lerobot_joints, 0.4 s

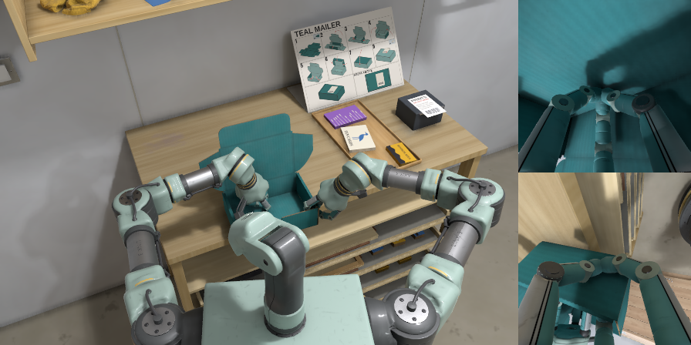R joints 90 45 -96 106 -110 63 62, 545 -122 30, 25 43 -87, -94 33 -11, 6, tips 0 -10 141, 7 -2 141, -14 7 144. L joints 84 22 -87 88 -128 84 136, 598 29 17, 27 -24 -93, -3 96 -26, 0, tips 0 2 144, 4 -6 146, -5 -6 147. Torso joints 307. Base. Camera -382 19 1061, 73 1 -68, -4 -100 -5
{"right_j1.pos": 89.7, "right_j2.pos": 44.6, "right_j3.pos": -96.0, "right_j4.pos": 105.8, "right_j5.pos": -110.3, "right_j6.pos": 63.3, "right_j7.pos": 62.5, "right_grip.pos": 4, "right_thumb_x.pos": 0.0, "right_thumb_y.pos": -9.8, "right_thumb_z.pos": 141.2, "right_index_x.pos": 7.0, "right_index_y.pos": -2.5, "right_index_z.pos": 141.2, "right_middle_x.pos": -14.0, "right_middle_y.pos": 6.8, "right_middle_z.pos": 144.1, "left_j1.pos": 84.5, "left_j2.pos": 22.5, "left_j3.pos": -87.1, "left_j4.pos": 88.3, "left_j5.pos": -128.5, "left_j6.pos": 84.2, "left_j7.pos": 136.5, "left_grip.pos": 0, "left_thumb_x.pos": 0.0, "left_thumb_y.pos": 1.9, "left_thumb_z.pos": 144.5, "left_index_x.pos": 4.5, "left_index_y.pos": -6.5, "left_index_z.pos": 145.7, "left_middle_x.pos": -5.5, "left_middle_y.pos": -5.8, "left_middle_z.pos": 146.8, "t1.pos": 307.3, "forward.pos": 0.0, "left.pos": 0.0, "turn_left.pos": 0.0}

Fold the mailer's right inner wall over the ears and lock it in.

{"right_j1.pos": 89.5, "right_j2.pos": 44.9, "right_j3.pos": -95.7, "right_j4.pos": 106.2, "right_j5.pos": -110.0, "right_j6.pos": 63.1, "right_j7.pos": 62.6, "right_grip.pos": 2, "right_thumb_x.pos": 0.0, "right_thumb_y.pos": 1.0, "right_thumb_z.pos": 135.8, "right_index_x.pos": -17.0, "right_index_y.pos": -6.4, "right_index_z.pos": 126.9, "right_middle_x.pos": 8.3, "right_middle_y.pos": -5.7, "right_middle_z.pos": 130.0, "left_j1.pos": 84.3, "left_j2.pos": 22.4, "left_j3.pos": -87.2, "left_j4.pos": 88.2, "left_j5.pos": -128.6, "left_j6.pos": 84.2, "left_j7.pos": 136.5, "left_grip.pos": 31, "left_thumb_x.pos": 0.0, "left_thumb_y.pos": -24.1, "left_thumb_z.pos": 125.3, "left_index_x.pos": -28.5, "left_index_y.pos": 16.6, "left_index_z.pos": 112.7, "left_middle_x.pos": 28.2, "left_middle_y.pos": 16.8, "left_middle_z.pos": 112.3, "t1.pos": 307.2, "forward.pos": 0.0, "left.pos": 0.0, "turn_left.pos": 0.0}
